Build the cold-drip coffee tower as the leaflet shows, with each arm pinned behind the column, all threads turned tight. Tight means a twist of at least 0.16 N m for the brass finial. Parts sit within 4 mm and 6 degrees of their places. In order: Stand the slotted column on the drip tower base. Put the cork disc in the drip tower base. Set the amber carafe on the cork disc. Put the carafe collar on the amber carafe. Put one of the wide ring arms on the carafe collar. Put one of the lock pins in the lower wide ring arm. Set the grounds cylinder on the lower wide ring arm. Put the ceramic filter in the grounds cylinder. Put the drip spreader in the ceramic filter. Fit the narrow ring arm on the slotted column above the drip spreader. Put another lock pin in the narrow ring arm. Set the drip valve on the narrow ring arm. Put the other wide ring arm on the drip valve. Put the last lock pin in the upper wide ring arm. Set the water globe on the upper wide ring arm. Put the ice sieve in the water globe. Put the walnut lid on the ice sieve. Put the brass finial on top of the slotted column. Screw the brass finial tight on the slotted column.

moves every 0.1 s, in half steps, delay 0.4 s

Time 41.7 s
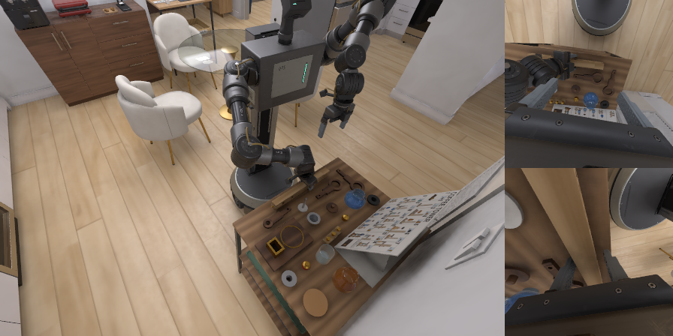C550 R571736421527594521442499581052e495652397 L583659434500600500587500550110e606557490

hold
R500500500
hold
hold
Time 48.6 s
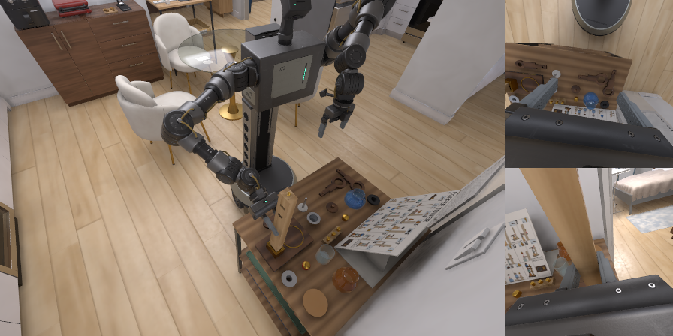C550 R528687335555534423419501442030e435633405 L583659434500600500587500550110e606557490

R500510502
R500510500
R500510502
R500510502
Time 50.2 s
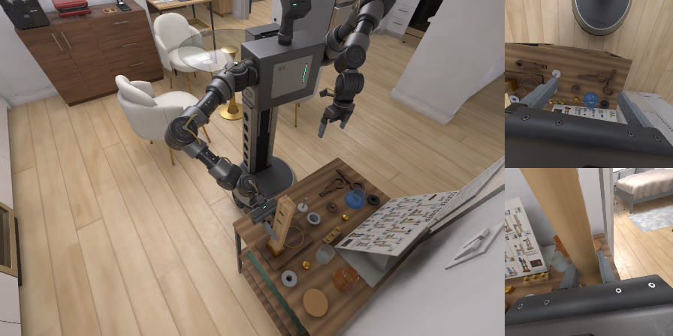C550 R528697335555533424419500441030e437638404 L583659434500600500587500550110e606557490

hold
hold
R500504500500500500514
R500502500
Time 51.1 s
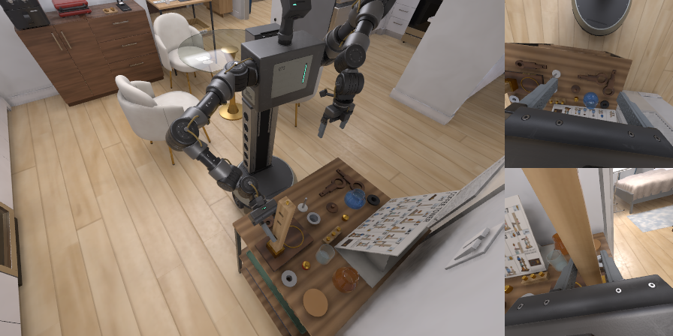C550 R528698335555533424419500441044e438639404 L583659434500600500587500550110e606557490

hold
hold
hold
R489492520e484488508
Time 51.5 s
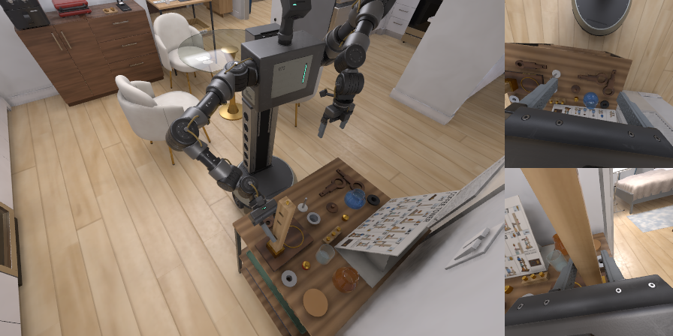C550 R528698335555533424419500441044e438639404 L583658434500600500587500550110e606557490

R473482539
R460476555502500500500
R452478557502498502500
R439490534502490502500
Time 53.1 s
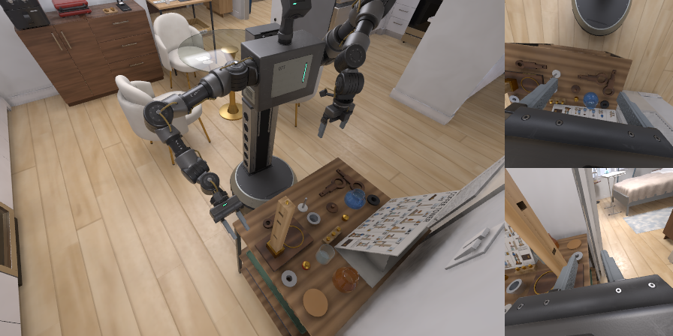C550 R493692334556532424420500440044e414634421 L583659434500600500587500550110e606557490

B500500498
B500500493
B500500484
B500500475
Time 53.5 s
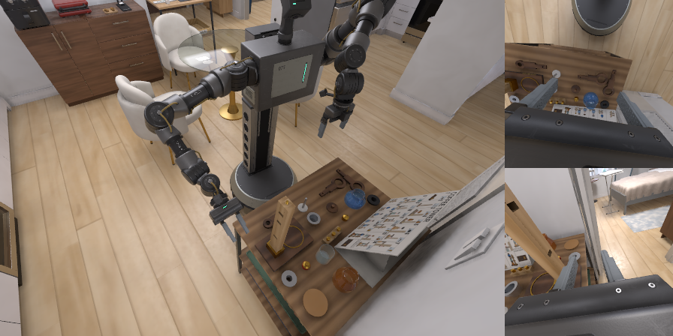C550 R493693333555533424419500441044e415634420 L583658434500600500587500550110e606557490

B500500467
R496500502 B500500460
L498500500 B500500451
B500500444
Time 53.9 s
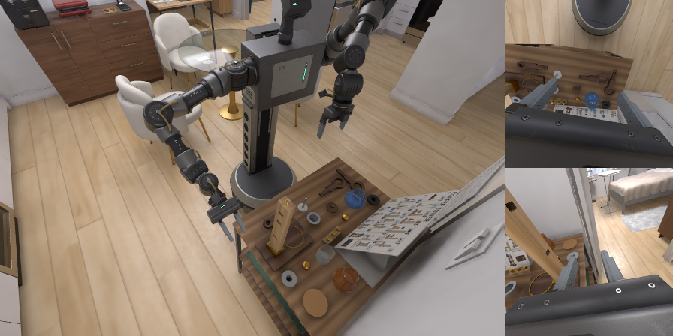C550 R489693333554533423418500443044e413634423 L581659433500600500588500548110e605557488

R498498500 B500500438
B500500433
R498500500500502500500 B500500428
R500500502 B500500423
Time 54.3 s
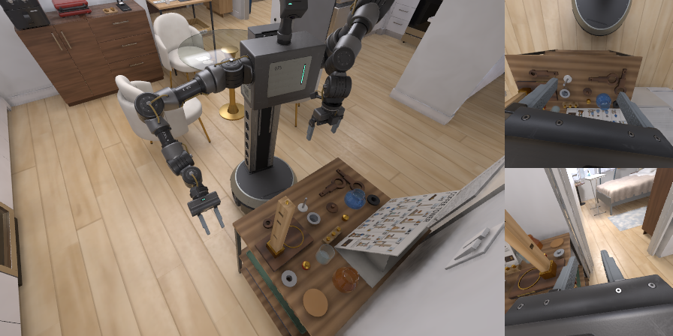C550 R470693338546533418413500451044e401634437 L571659429500600500592500540110e599557480

B500500419
L498498502 B500500418
B500500416
R500498502 B500500414
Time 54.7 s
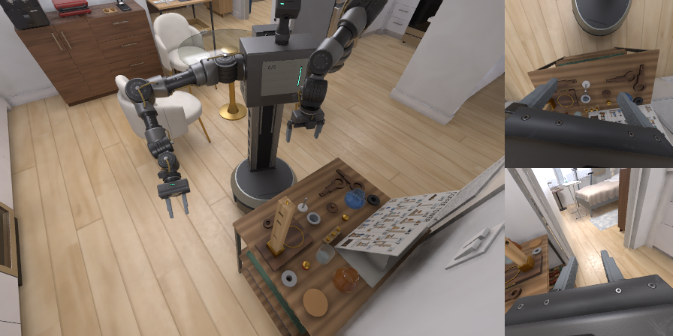C550 R429693355528533410404500471044e384634463 L548659422500600500598500519110e587557468

B500500413
B500500414
B500500415
B500500417
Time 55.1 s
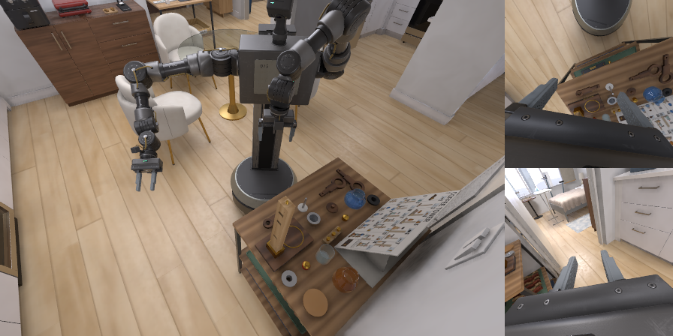C550 R390693384505533406400500494044e371634500 L520658421500600500600500496110e570557456

B500500421
B500500425
B500500430
R502500498 B500500436
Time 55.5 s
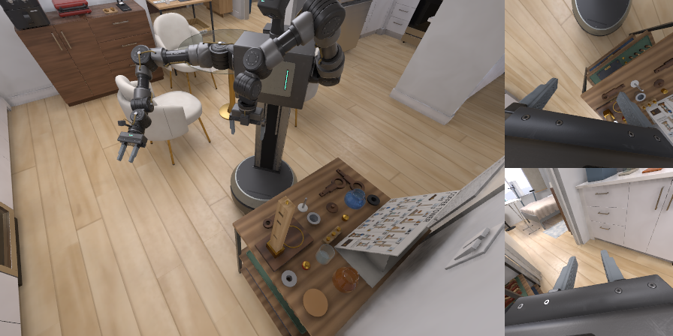C550 R356693424482533408402500519044e367634541 L492658427500600500596500471110e549557448

L502500498 B500500442
B500500449
R500498498 B500500456
B500500463
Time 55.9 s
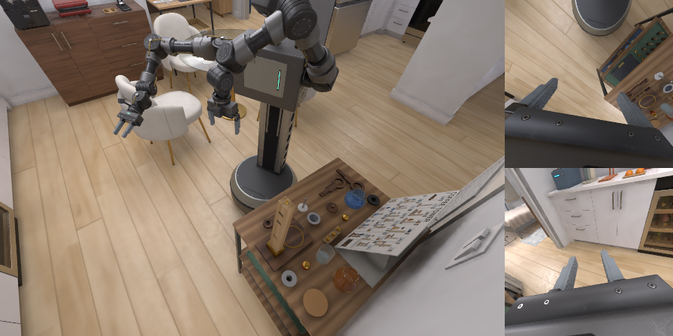C550 R336693465462533414409500541044e373634576 L469658438500600500587500451110e529557446

R502498498 B500500471
R502500498 L502500498 B500500480
R502500496 B500500489
R502500494500498500500 B502500498
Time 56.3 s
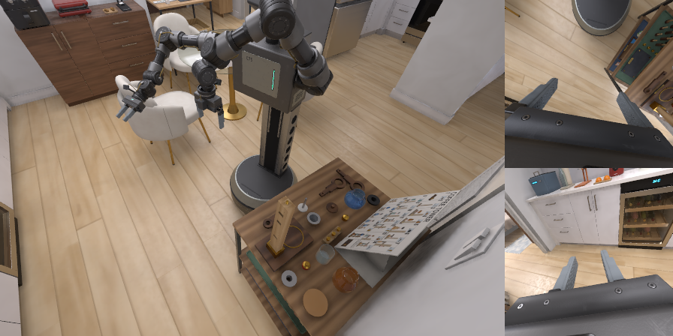C550 R328693492450533420415500553044e381634599 L457658447500600500579500439110e516557447

R502498496 L502500498 B510500506
R500500498500500500500 B522500516
B535501525
R496506488 L496506490 B546501533
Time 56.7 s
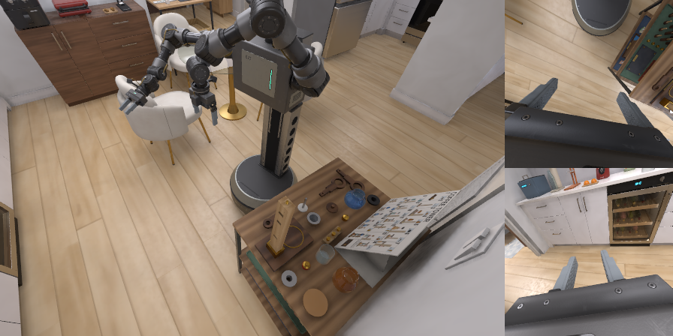C550 R326693508444533424420500559044e385634609 L450658453500600500574500433110e510557448

L498504490 B556502538
B562502541
B566503544
R500500498 B565503543
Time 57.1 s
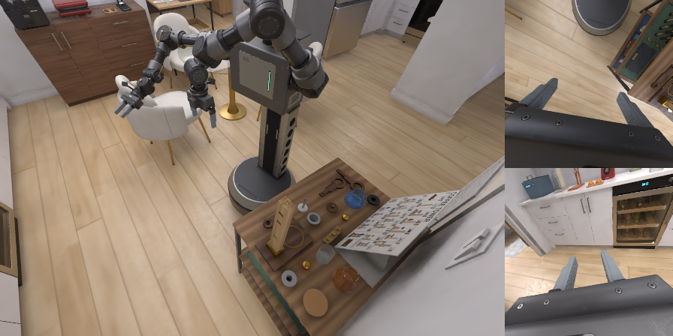C550 R322692495447533422417500556044e377634597 L449658445500600500577500436110e508557442

B563503542
B556502537
B548502531
B537501525
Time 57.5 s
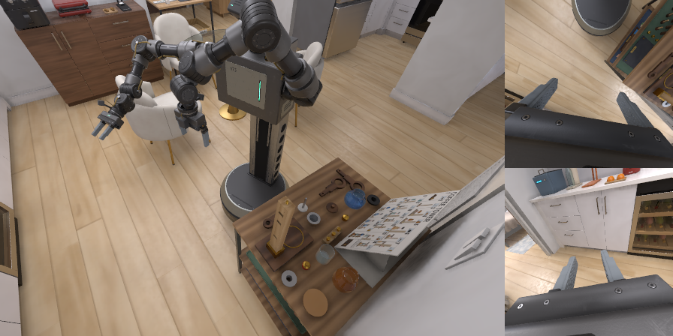C550 R312693450457533416411500546044e355634559 L444658415500600500584500445110e504557420

R502494508 B525501516
R500496510 L502498508 B511500507
hold
hold
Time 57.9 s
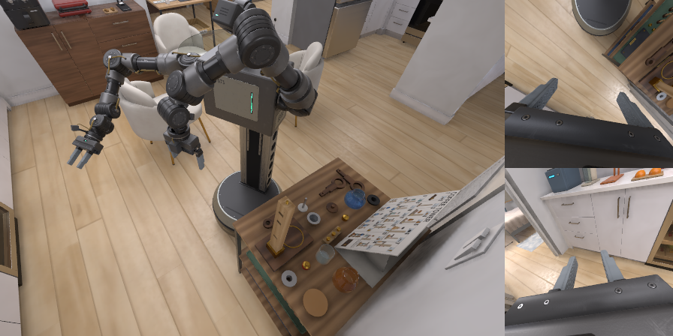C550 R308693406467534412406500535044e338634520 L443659387500600501589500455110e502557399

L502496504
hold
hold
R502500498
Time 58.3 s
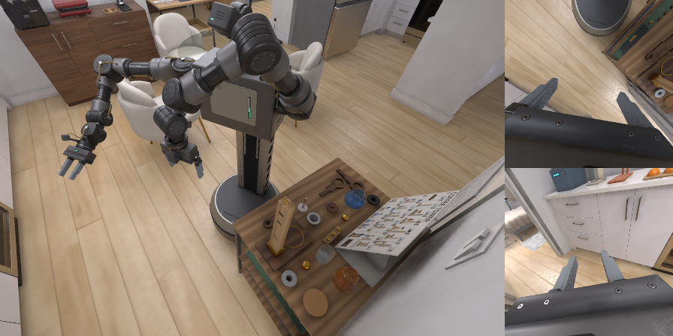C550 R307693395469534411406500533044e335634510 L443659380500600501591500458110e502557394

hold
hold
hold
hold
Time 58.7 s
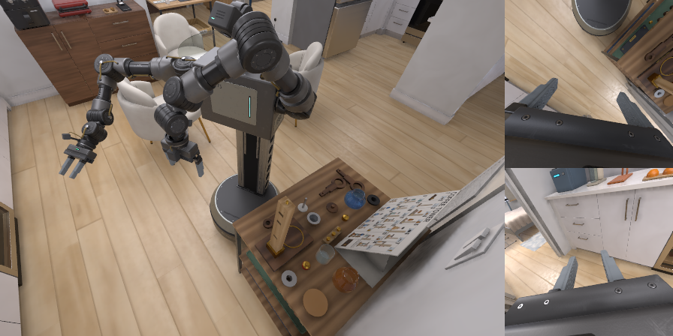C550 R308693396469533411406500533044e335634510 L443658381500600500591500458110e502557394

L508504492500492500500
L516508488500482500500
L523514481500474500500
L529516475500468500500
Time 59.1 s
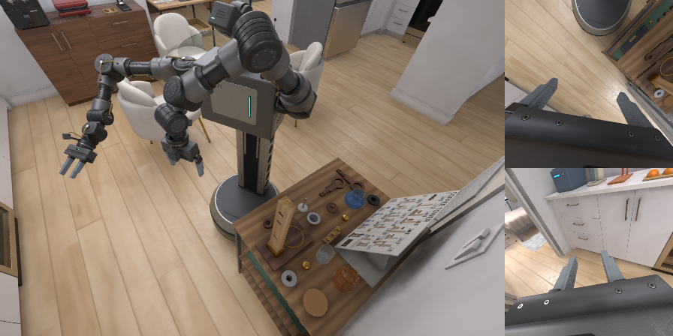C550 R308693396469533411405500533044e335634510 L443658381500600500591500458110e502557394

L533518471500462500500
L535520469498460500500e529518453
L535522469498460500500e532524445
L535520469498460500500e534530443
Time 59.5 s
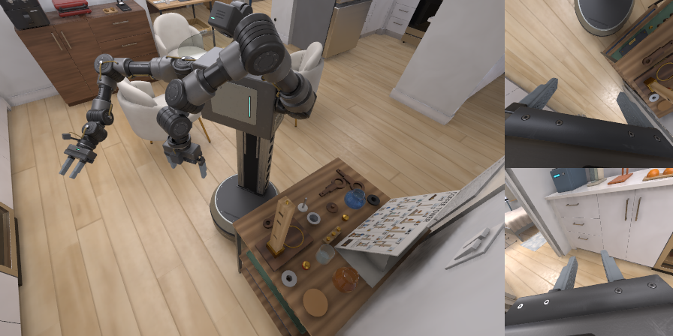C550 R308693396469533411405500533044e335634510 L446660379500600500595500467110e503558391

L535520469500458500500
L535522469500458500500
L535520469500458500500e531526459
L537520469498460500500e533528457
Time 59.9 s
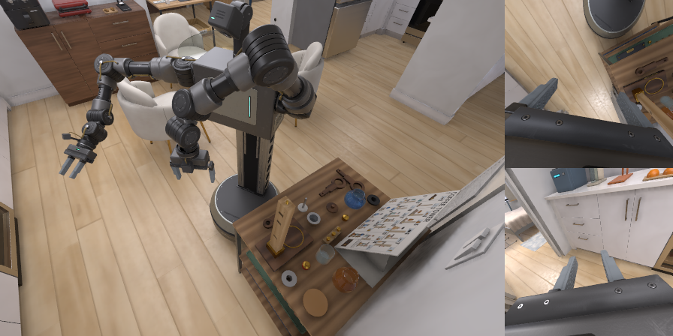C550 R308693396469533411405500533044e335634510 L452664373500600499600500494110e509561383

L539520469498460500500
L539520467498460498500
L537520465498458498500
L537520465498458498500e535532465
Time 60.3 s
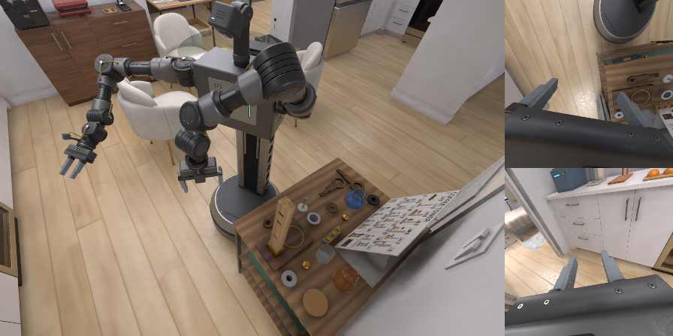C550 R308693396469533411405500533044e335634510 L459668366500600499597500523110e515566374

L537518465498460500500e539534463
L539518465500460500500
L539518463498460498500
L541520465498458498500e533528475
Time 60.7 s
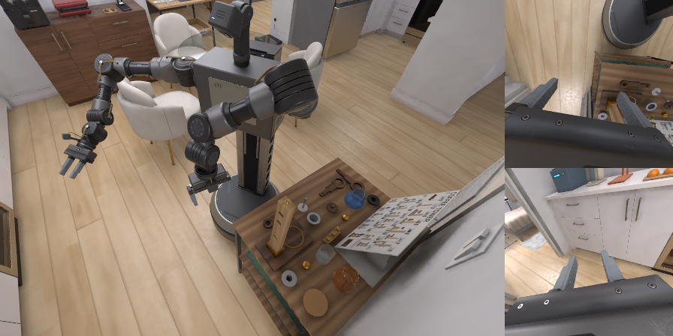C550 R308693396469533411405500533044e335634510 L466672361501600499588500547110e521570368

L539518465498460498500e535534473
L539518463498460498500e533530477
L541518461498460498500
L543516461500460498500
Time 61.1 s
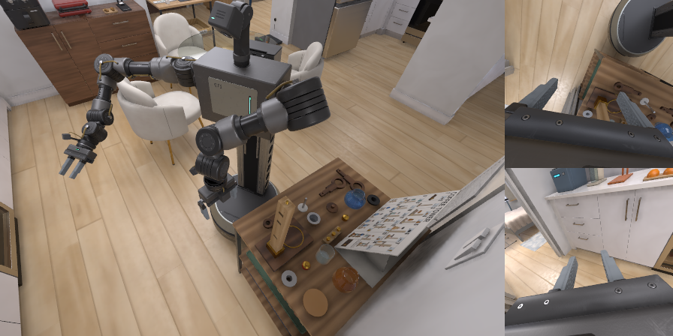C550 R308693396469533411405500533044e335634510 L475676352502600498569500573110e528576361

L541516461500460498500
L541516461498460496500e529534479
L543516459498458496500e529536479
L543516459500460496500
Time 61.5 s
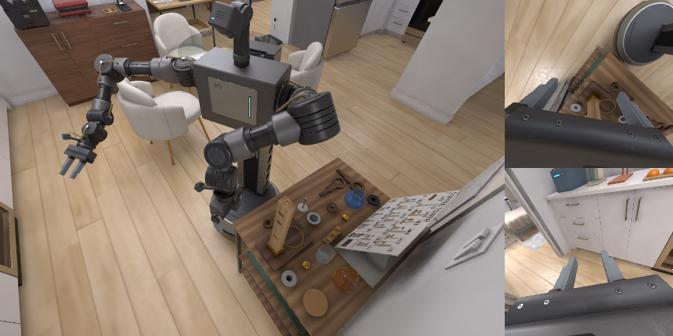C550 R308693396469533411405500533044e335634510 L482679346504600498548500588110e535582357

L545516459500460496500
L545516459500458496500
L543516459500458496500
L543516459500460498500
